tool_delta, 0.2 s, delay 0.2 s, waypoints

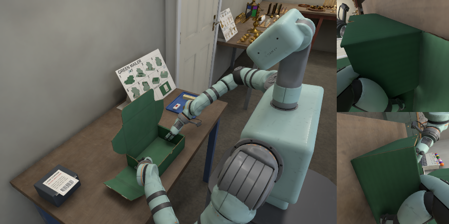R 2 778 851, -47 86 18, -50 -10 -86, 6, tips 11 26 104, 18 44 104, 3 44 105. L -134 770 662, -67 64 39, -51 -1 -86, 0, tips 12 -30 105, 18 -40 105, 3 -42 105. Base. Camera 804, 0 58 81, 100 0 0

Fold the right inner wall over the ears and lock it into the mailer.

R506497511497494499494t502509498i499498499m500498499 L504502506502493500500t501489496i499506498m500503498 B500500500
